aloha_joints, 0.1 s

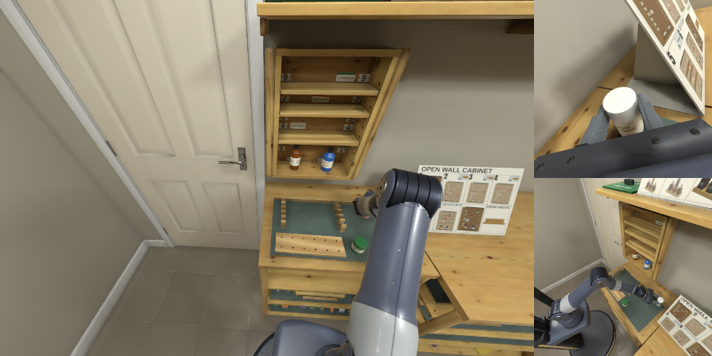R joints 8 61 76 -119 38 -40, 718 -217 941, 67 -65 -36, -69 -72 1, 44. Torso joints 528. Base. Camera 24 175 1563, 73 20 -65, 26 -97 0
[0.144, 1.061, 1.324, -2.085, 0.672, -0.700, 0.40, 0.528, 0.000, 0.000, 0.000]

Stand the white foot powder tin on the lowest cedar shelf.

[0.132, 0.939, 1.361, -1.993, 0.630, -0.822, 0.31, 0.528, 0.000, 0.000, 0.000]
